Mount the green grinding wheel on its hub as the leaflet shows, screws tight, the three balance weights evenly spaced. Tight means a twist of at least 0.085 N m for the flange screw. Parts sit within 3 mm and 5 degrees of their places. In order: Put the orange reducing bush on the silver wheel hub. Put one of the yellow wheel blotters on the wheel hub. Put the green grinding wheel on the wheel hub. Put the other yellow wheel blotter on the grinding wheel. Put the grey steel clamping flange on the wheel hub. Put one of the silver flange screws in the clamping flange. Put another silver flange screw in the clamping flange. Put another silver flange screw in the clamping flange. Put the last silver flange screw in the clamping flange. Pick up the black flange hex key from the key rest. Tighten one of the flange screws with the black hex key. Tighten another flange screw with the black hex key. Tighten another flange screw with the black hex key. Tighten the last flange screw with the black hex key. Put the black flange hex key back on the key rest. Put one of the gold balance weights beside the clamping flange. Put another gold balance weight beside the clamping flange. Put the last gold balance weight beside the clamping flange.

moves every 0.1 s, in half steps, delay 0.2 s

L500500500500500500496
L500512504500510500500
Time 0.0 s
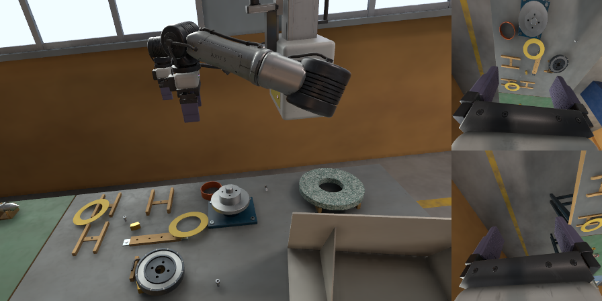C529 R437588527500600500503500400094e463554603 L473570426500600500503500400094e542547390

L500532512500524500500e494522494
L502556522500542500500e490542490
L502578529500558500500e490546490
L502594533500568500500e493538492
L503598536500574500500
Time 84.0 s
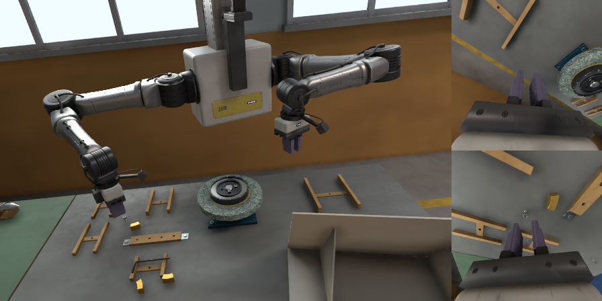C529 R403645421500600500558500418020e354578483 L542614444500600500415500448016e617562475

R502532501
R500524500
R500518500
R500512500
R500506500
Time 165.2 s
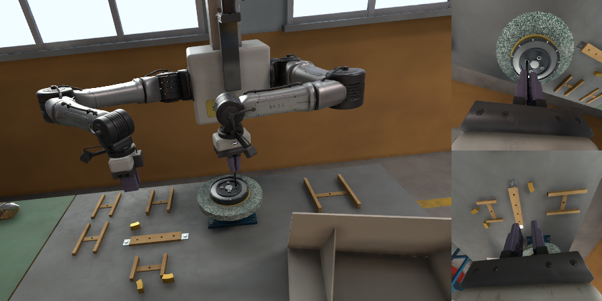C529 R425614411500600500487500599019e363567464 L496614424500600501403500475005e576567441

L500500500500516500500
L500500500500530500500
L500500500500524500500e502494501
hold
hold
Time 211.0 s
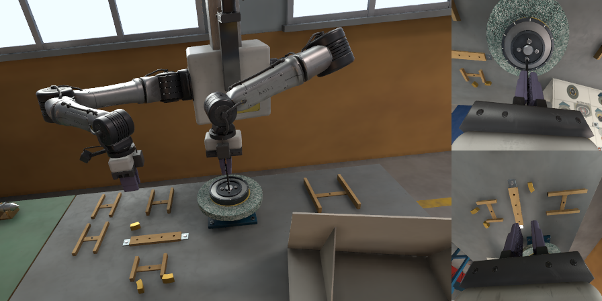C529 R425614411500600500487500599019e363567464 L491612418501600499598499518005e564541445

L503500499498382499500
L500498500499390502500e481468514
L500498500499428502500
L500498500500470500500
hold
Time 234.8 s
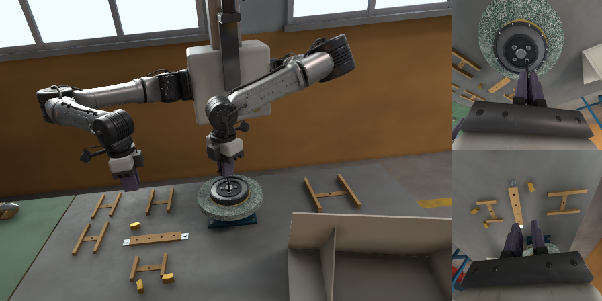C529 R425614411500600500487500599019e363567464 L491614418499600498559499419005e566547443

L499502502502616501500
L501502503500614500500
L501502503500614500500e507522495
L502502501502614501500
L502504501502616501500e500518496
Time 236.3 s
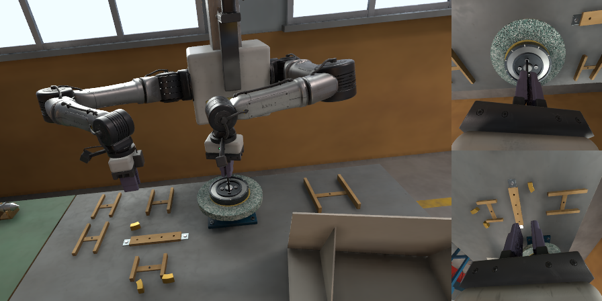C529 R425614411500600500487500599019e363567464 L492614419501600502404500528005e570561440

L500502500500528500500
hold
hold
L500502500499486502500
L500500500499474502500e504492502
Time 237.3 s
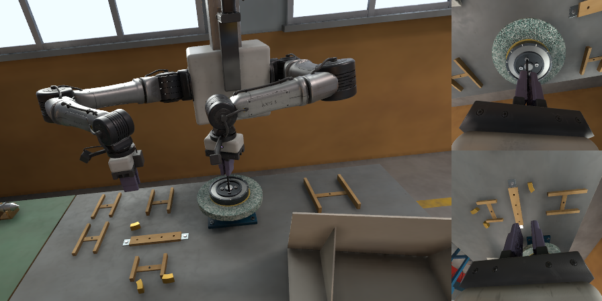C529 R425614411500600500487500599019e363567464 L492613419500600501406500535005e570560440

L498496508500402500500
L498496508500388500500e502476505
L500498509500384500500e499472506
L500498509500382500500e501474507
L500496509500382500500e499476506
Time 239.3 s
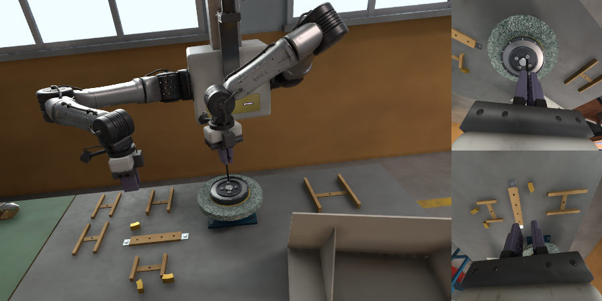C529 R425614411500600500487500599019e363567464 L491609428502600498587499550005e561529451

L500500500500484500500
L500502500
L500502500500500500500
hold
hold
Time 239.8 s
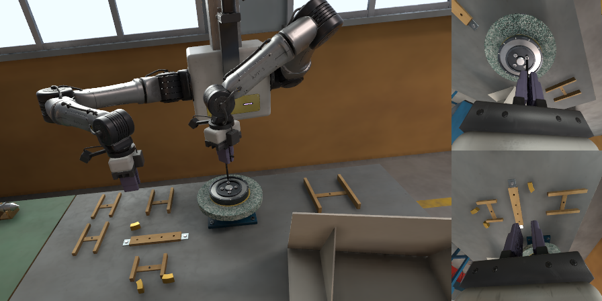C529 R425614411500600500487500599019e363567464 L491610428502600499569499572005e558525453

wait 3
L501510498498498499500
L501520498
L500520500498500499500
L500512500
L502512501
hold
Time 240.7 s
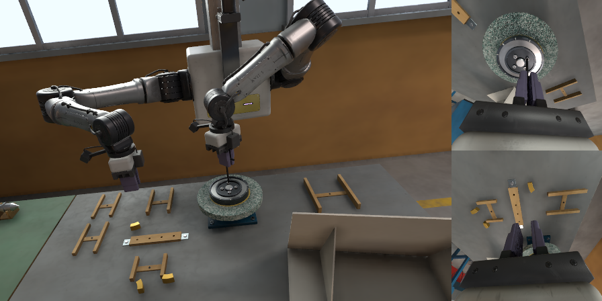C529 R425614411500600500487500599019e363567464 L491612428503600498569500573005e557526453

L502514501500506500500
L500514500501518498500
L500514500501554498500
L500514500500590500500e519530483
L499514502500610500500e524534481
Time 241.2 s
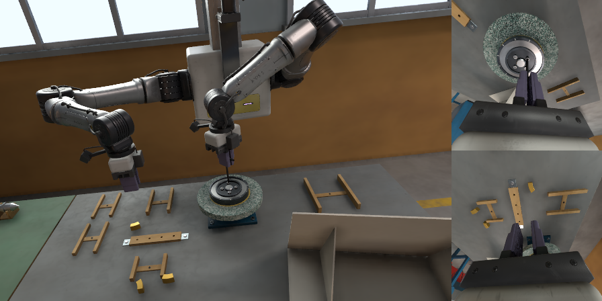C529 R425614411500600500487500599019e363567464 L491612428503600498576499565005e559528451

L499514502500614500500e525538480
L499514502500614500500e523542479
L499514502503614499500e522542480
L500514504501616498500e519542483
L500514504500614500500e518540485
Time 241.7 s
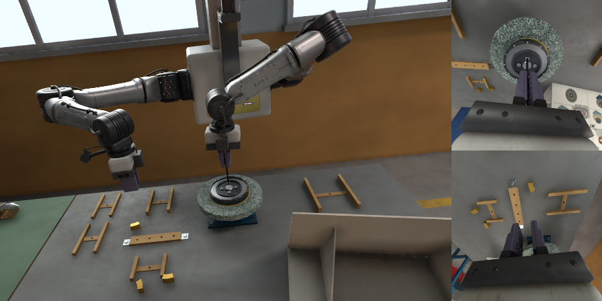C529 R425614411500600500487500599019e363567464 L491612428500600496599500483005e564535448

L500514504500614500500e517540486
L501514503501614498500e512540486
L501514503501614498500e512542486
L503514504501616498500e511538488
L503514504501616498500e506534489
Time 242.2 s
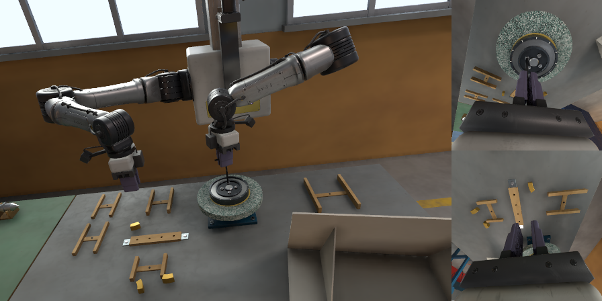C529 R425614411500600500487500599019e363567464 L490613428497600498535499406005e569544445

L503514504501614498500e503532490
L504514502500614500500e505532491
L504514502500614500500e505534491
L504514502500614500500e502530492
L504512502500614500500e501526494
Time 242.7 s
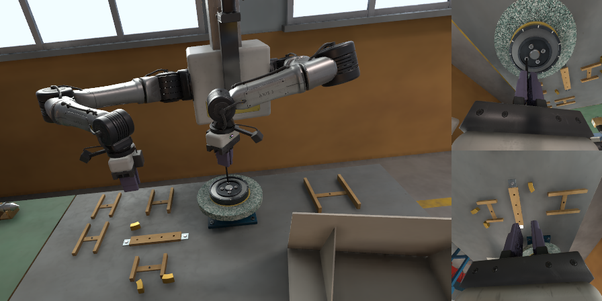C529 R425614411500600500487500599019e363567464 L490613429497600502437500423005e571551442

L504506502500614500500e500520496
L503506499500614500500
L503506499500614500500
L503506499500614500500e500520496
L503506499500614500500
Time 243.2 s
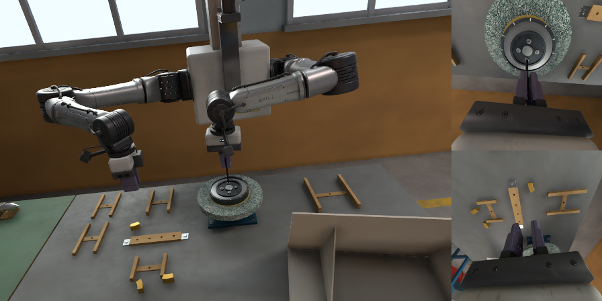C529 R425614411500600500487500599019e363567464 L491614429500600503401500515005e571557441

L501506498500606500500
L501506498500568500500
L500506500e500500500
hold
L500506500500502500500
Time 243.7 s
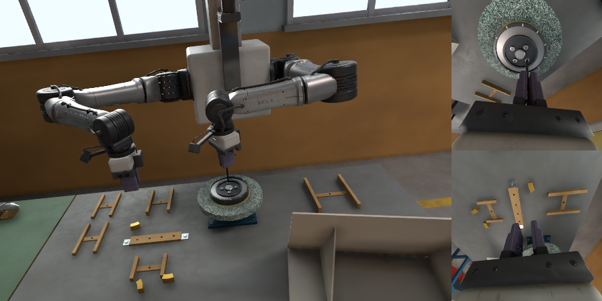C529 R425614411500600500487500599019e363567464 L491614429503600502451500587005e571562440

hold
hold
L500496500500490500500
L499490502500474500500
L499488502500438500500
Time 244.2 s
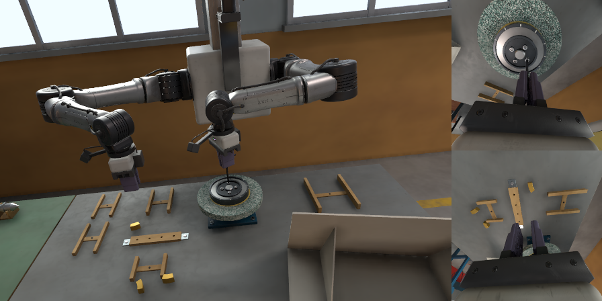C529 R425614411500600500487500599019e363567464 L491614429503600502452500588005e571561440

L499492502500402500500e503484504
L499498502500384500500e502476505
L499498502500382500500
L497498501500382500500
L498498499500382500500e502478505
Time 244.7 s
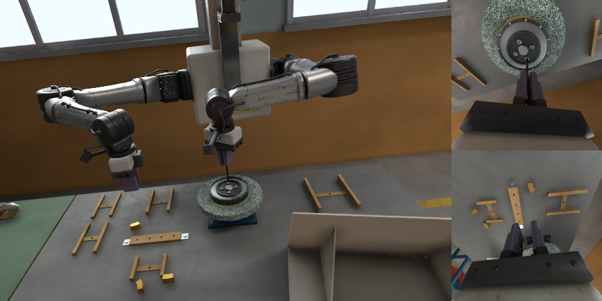C529 R425614411500600500487500599019e363567464 L491612429501600503409500542005e571557441

L498500499498382499500
L498498499498382499500e496472507
L498500499500382500500
L499498497500382500500e495470509
L499498497500382500500
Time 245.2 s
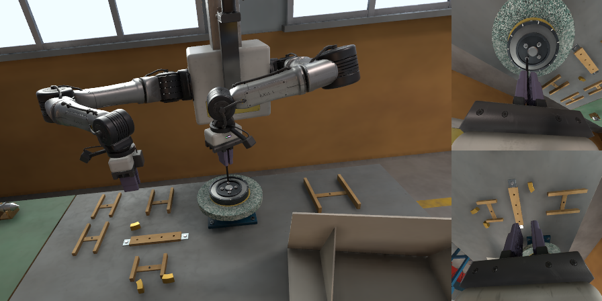C529 R425614411500600500487500599019e363567464 L491612429498600502421500439005e571552442

L499496497500382500500e490466510
L499498497500382500500
L499498497500382500500e486462513
L501500498500382500500
L501498498498382499500
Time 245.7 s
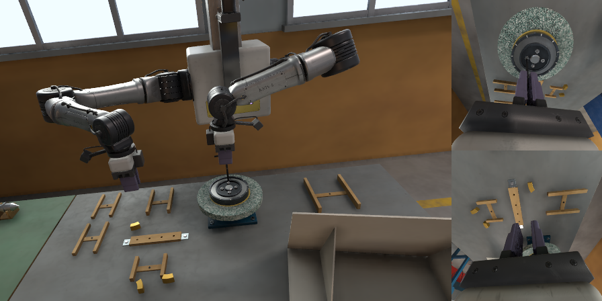C529 R425614411500600500487500599019e363567464 L490611429497600499517500401005e569543445

L503498499498382499500e480462516
L502498501500382500500
L503498499499382502500e476460519
L503498499499382502500
L503498499500380500500e470460522
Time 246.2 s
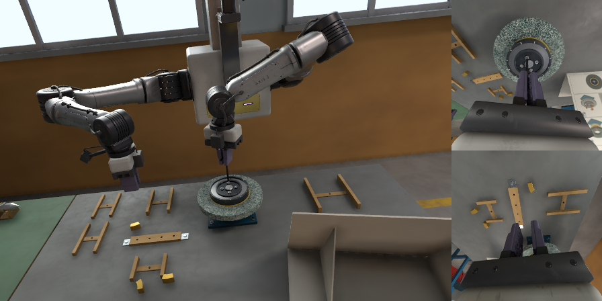C529 R425614411500600500487500599019e363567464 L491611428500600497595499469005e564534449

L502498501500382500500
L502498501498382499500e463462525
L502498501498388499500
L500498500500428500500
L500500500500472500500
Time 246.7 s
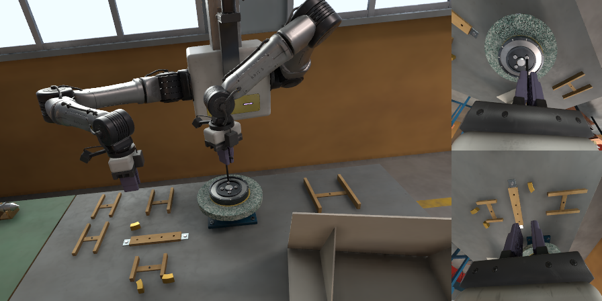C529 R425614411500600500487500599019e363567464 L491610428503600498572500570005e556523455

L500500500500494500500
hold
L500500500
hold
hold
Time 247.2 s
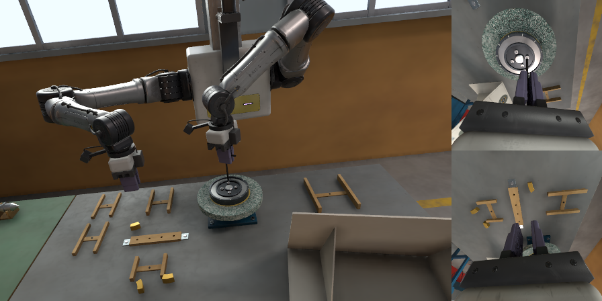C529 R425614411500600500487500599019e363567464 L491610428503600499545500589005e554521456

L502508501
L502516501
L500518500
L500512500498500499500
L500508500
L502506501
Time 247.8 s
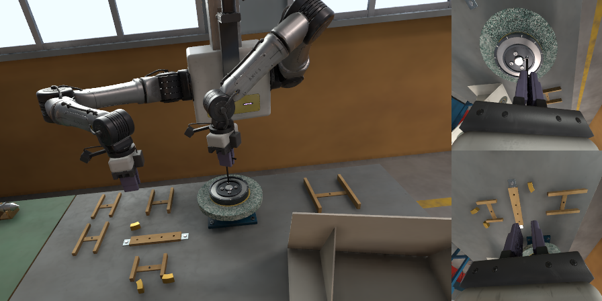C529 R425614411500600500487500599019e363567464 L491613428503600498545500589005e553522455

L503504499501506498500
L501504498501518498500e499504497
L500504500501556498500
L500504500500596500500e527526481
L500504500500616500500
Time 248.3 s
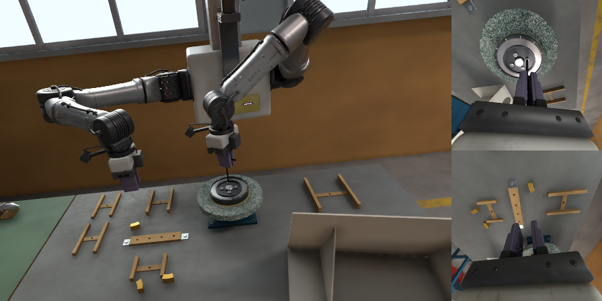C529 R425614411500600500487500599019e363567464 L491614428504600498554499584005e553523455

L498504499500618500500e533538477
L498504499503618499500
L497504501503620499500e530542478
L497504501502620501500
L499504502500620500500e525538484
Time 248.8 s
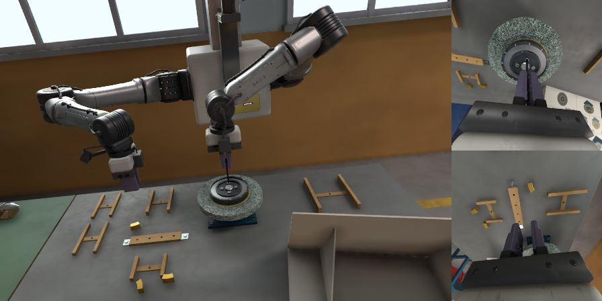C529 R425614411500600500487500599019e363567464 L491614428500600496599499485005e562533449

L498504504500620500500
L498504504500620500500e519538486
L499504502503620499500
L501504503503620499500e514536487
L501504503502620501500
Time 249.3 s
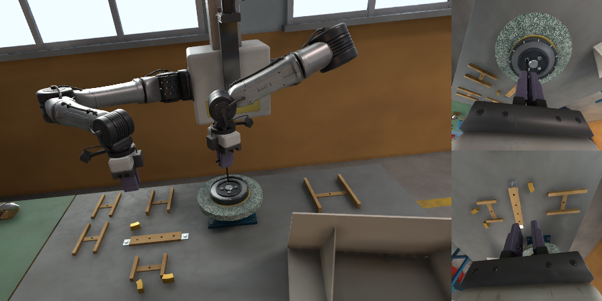C529 R425614411500600500487500599019e363567464 L490614429497600497543499410005e567541446

L500504504500620500500e510534490
L501504503500620500500
L501504503500620500500e507530492
L504504502502620501500
L504504502502620501500e501526494
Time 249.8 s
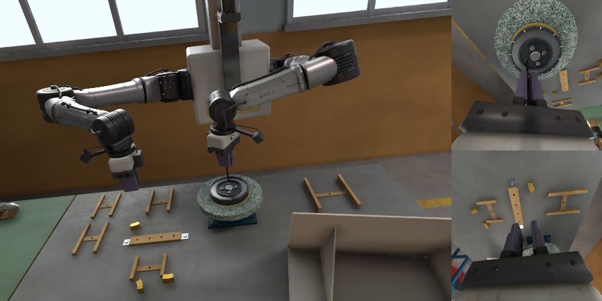C529 R425614411500600500487500599019e363567464 L491614429497600502432500427005e571551442

L502504501500620500500
L502504501500620500500e497522494
L502504501501620498500
L503504499501620498500e496518495
L503504499502620501500
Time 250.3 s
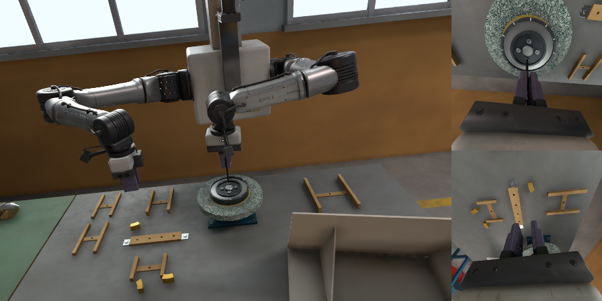C529 R425614411500600500487500599019e363567464 L491614429501600504401500516005e571556441

L503504499502612501500e499516497
L502504501500572500500
hold
hold
L500504500
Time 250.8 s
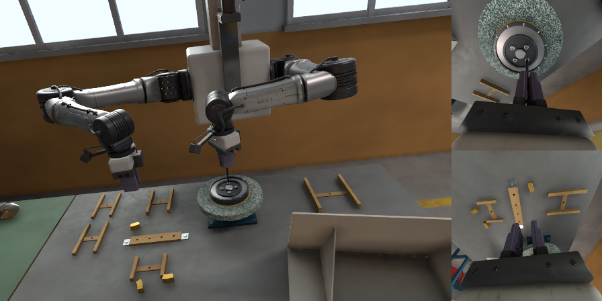C529 R425614411500600500487500599019e363567464 L492614429503600502447500585005e570560440

hold
L500496500500492500500
L499488502500476500500
L499488502500438500500
L499494502500402500500e503482504
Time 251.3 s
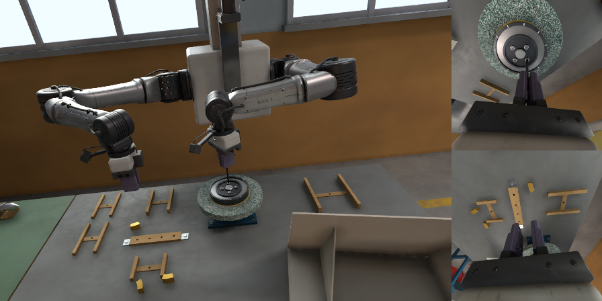C529 R425614411500600500487500599019e363567464 L491613429503600502444500583005e570560440

L499500502500386500500
L497500501500384500500e502478505
L497500501500382500500
L498498499500380500500e503476506
L498500499500382500500
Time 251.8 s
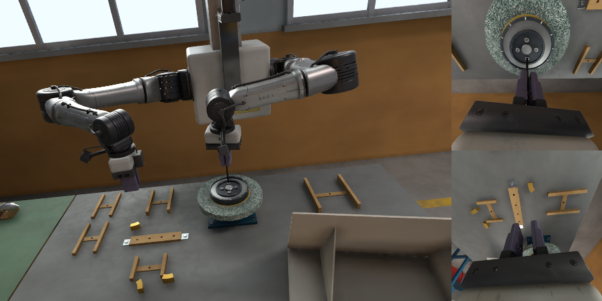C529 R425614411500600500487500599019e363567464 L491612429500600504400500495005e571554442

L498500499500382500500e498472508
L498500499500382500500
L499500497500382500500e495468509
L499500497500382500500
L499498497498382499500e489464512
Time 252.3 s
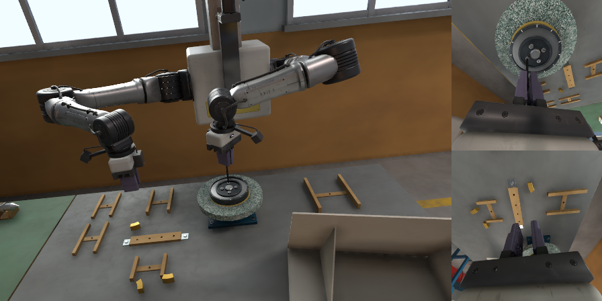C529 R425614411500600500487500599019e363567464 L491612429497600502449500414005e571549443

L498500499500382500500
L499498497500382500500e483462514
L501500498500382500500
L502500496498382499500e480460516
L503500499500382500500
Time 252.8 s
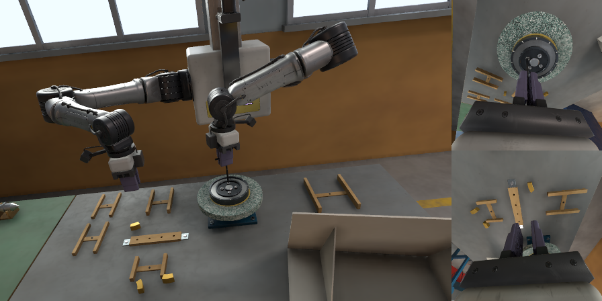C529 R425614411500600500487500599019e363567464 L490612428497600497561500421005e567538447

L503498499500380500500e473458519
L503500499500380500500
L503500499498382499500e468460521
L502500501500382500500
L502498501499382502500e464462524
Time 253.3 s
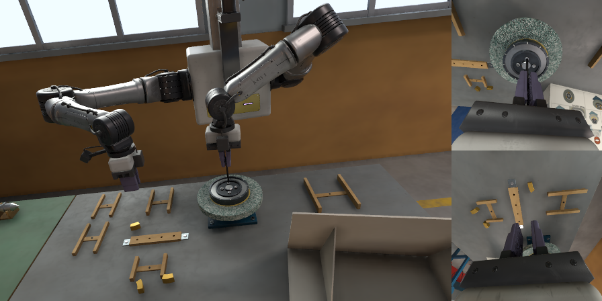C529 R425614411500600500487500599019e363567464 L491612428501600496600499507005e561530451

L502498501500382500500
L502498501498390499500
L502500501498428499500e474478518
L502500501500470500500
hold
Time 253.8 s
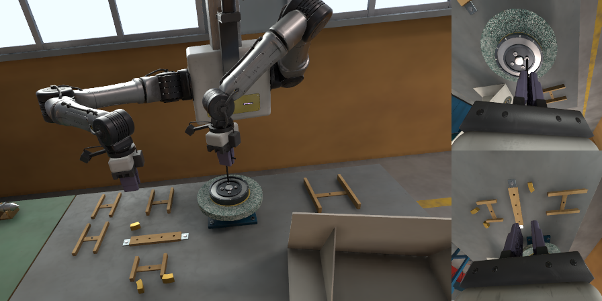C529 R425614411500600500487500599019e363567464 L492612428504600498546500589005e552521456

hold
L500500500500500500500
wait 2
L498500499
hold
L498504499
L500508500
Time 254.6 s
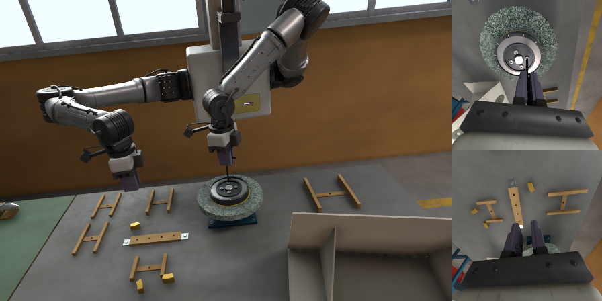C529 R425614411500600500487500599019e363567464 L491612428504600499540499592005e551520457

L500508500
L500506500
L500504500500506500500
L500502500500518500500
L498502499500556500500
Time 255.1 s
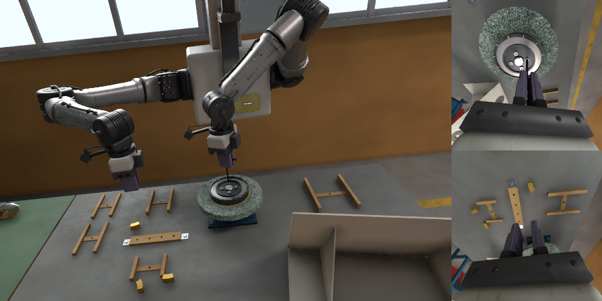C529 R425614411500600500487500599019e363567464 L491614428504600499541499591005e550520457

L498502499500596500500e530526482
L498502499501614503500
L498502499502618501500e539536476
L496502498502620501500
L496502500502620501500e532538479
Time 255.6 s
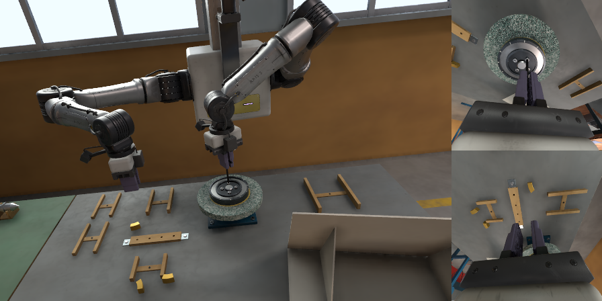C529 R425614411500600500487500599019e363568464 L491614428502600496590500543005e556525453

L497502501502620501500
L496502503500620500500e529538481
L497502501500618500500
L497502501502618501500e522538485
L499502502502618501500
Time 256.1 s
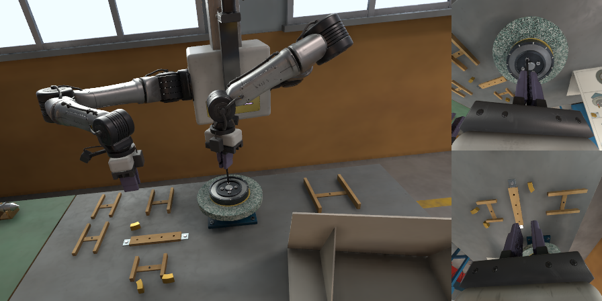C529 R425614411500600500487500599019e363567464 L490614428498600496579499439005e564535448

L498502504502620501500e518538487
L498502504500620500500
L501502503502620501500e515534490
L501502503502618501500
L501502503502618501500e505530491
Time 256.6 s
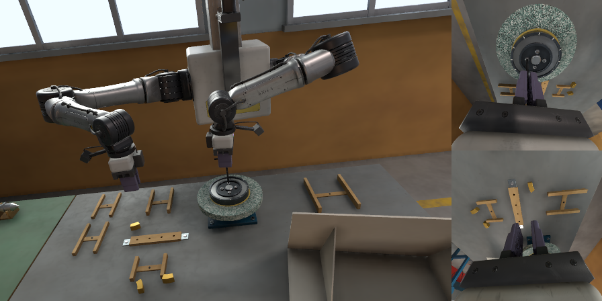C529 R425614411500600500487500599019e363567464 L490614429497600500482500402005e569545444

L501502503502618501500
L502502501502618501500e504526493
L502502501502620501500
L502502501500620500500e498522495
L502502501500620500500
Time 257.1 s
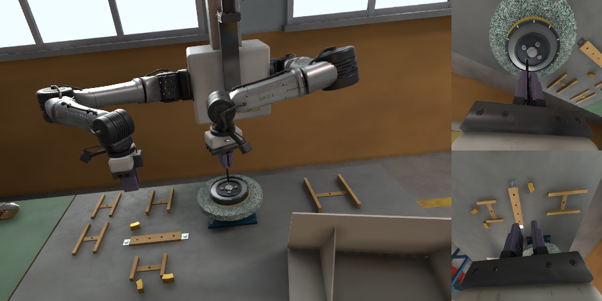C529 R425614411500600500487500599019e363567464 L491614429499600504405500470005e570553442

L501502498502620501500e502518496
L501502498502618501500
L501502498500610500500
L500502500500570500500e496506498
L500502500500528500500
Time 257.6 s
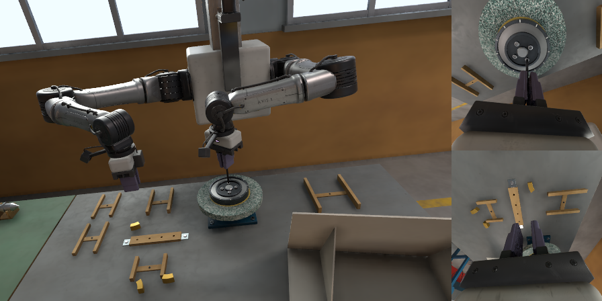C529 R425614411500600500487500599019e363567464 L491614429503600503429500570005e570559441

hold
hold
L500492500499490502500
L500486500499474502500
L497486501500436500500
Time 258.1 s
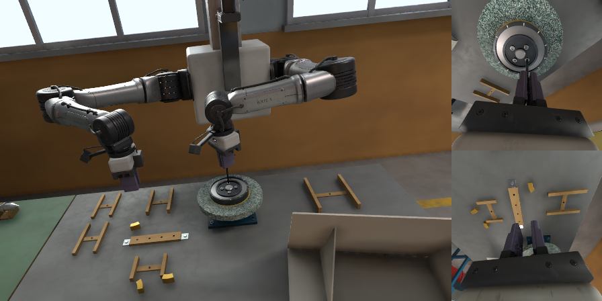C529 R425614411500600500487500599019e363567464 L491614429504600502445500584005e570559440

L497494501500402500500e498482504
L497498501500386500500
L499500502500382500500e502478505
L499502502500382500500
L497500501500382500500e501474507
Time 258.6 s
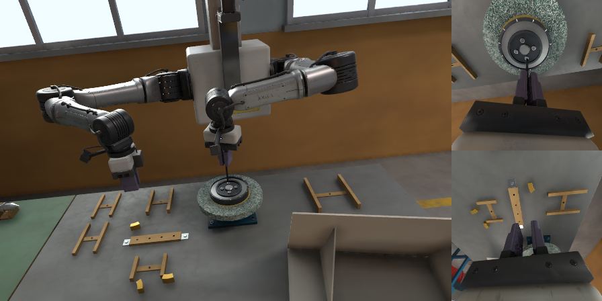C529 R425614411500600500487500599019e363567464 L491612429501600504401500513005e570555441

L496500498500382500500
L496498498500382500500
L498500499500382500500e495470509
L501500498500380500500
L499498497500382500500e491464511
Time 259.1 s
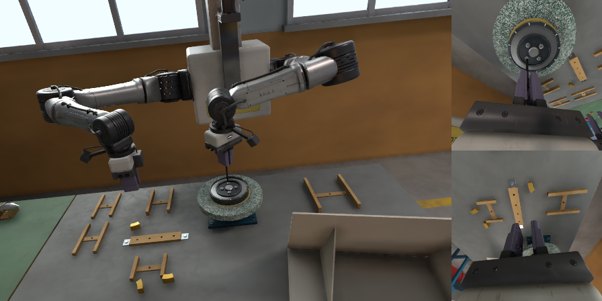C529 R425614411500600500487500599019e363567464 L490612429497600503433500425005e570550443

L499498497500382500500
L499500497498382499500e486462513
L501502498500382500500
L501498498500382500500e480460516
L501498498500382500500
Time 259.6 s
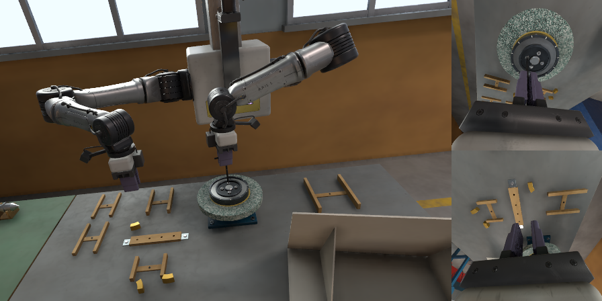C529 R425614411500600500487500599019e363567464 L490612428497600498545500411005e567539446

L501498498500382500500e473458519
L503500499500380500500
L503500499500382500500e468460521
L503500499500382500500
L503500499498382499500e464460524
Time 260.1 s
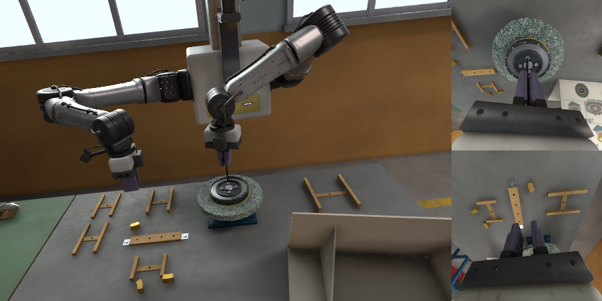C529 R425614411500600500487500599019e363567464 L491612428500600496599500488005e562531450

L504500502498382499500
L502498501500382500500e459464528
L502500501499390502500
L502498501500428500500
L502500501500470500500e500500500
